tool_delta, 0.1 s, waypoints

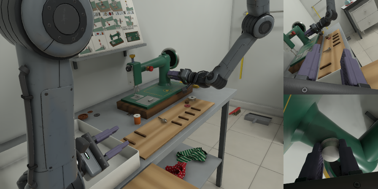R 148 332 1128, -73 0 68, -48 -71 -52, 30. L -86 303 462, 68 0 74, 53 69 -49, 38. Base. Camera 449, -3 36 93, 100 7 0

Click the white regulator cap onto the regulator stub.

R500500501499501500510 L500500500500500500500 B500500500
